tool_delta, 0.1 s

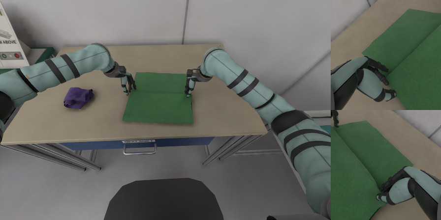R 104 458 393, -20 91 -37, -15 35 93, 0, tips 13 29 105, 18 42 105, 3 41 106. L -159 459 412, 17 91 -39, -24 -34 -91, 31, tips 8 -17 104, 18 -77 107, 4 -45 105. Base. Head -3 49. Camera 630, 1 83 55, 100 -1 0

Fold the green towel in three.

R500500500500500500499t502528487i498482491m501489494 L499499499500500500501t500500500i500499500m500500500 B500500500 E500501
